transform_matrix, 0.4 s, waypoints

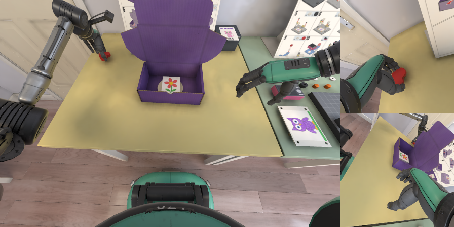R 417 -268 851, 0 2 -100, 36 93 2, 80, tips 15 -1 124, 21 94 125, 4 94 125, -12 95 122, -28 96 107. L 718 321 794, 0 1 -100, -92 -39 0, 45, tips 16 -13 124, 21 -74 125, 4 -74 125, -12 -74 121, -28 -70 109. Base. Head 0 45. Camera 196 0 1147, 48 0 -88, 0 -100 0
right matrix: -0.932 0.363 0.004 0.417 0.363 0.931 0.020 -0.268 0.003 0.020 -1.000 0.851; gripper: 0.080; thumb: 0.015 -0.001 0.124; index: 0.021 0.094 0.125; middle: 0.004 0.094 0.125; ring: -0.012 0.095 0.122; little: -0.028 0.096 0.107
left matrix: 0.392 -0.920 -0.002 0.718 -0.920 -0.392 0.013 0.321 -0.013 -0.003 -1.000 0.794; gripper: 0.045; thumb: 0.016 -0.013 0.124; index: 0.021 -0.074 0.125; middle: 0.004 -0.074 0.125; ring: -0.012 -0.074 0.121; little: -0.028 -0.070 0.109
base: 0.000 0.000 0.000
head: 0.001 0.785

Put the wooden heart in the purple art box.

right index: 0.020 0.094 0.125; little: -0.027 0.096 0.107
left matrix: 0.393 -0.920 -0.005 0.718 -0.920 -0.393 0.012 0.321 -0.013 0.000 -1.000 0.807; gripper: 0.030; thumb: 0.015 -0.029 0.122; index: 0.021 -0.065 0.124; middle: 0.004 -0.069 0.124; ring: -0.012 -0.071 0.121; little: -0.028 -0.069 0.109
